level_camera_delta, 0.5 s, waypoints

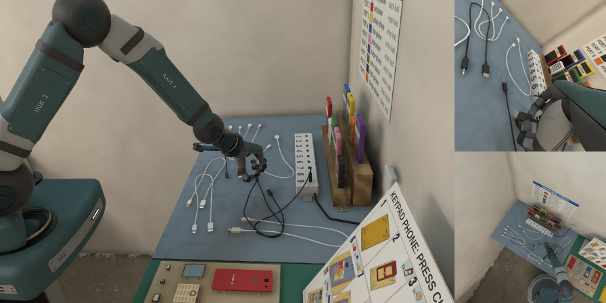R 25 546 867, 19 98 -10, 69 -6 72, 4, tips 18 33 107, 18 58 109, 7 45 63. Base. Camera 606, -5 46 89, 99 11 0

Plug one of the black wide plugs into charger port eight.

R551483516483472470496t501511495i502488493m500500500 B500500500
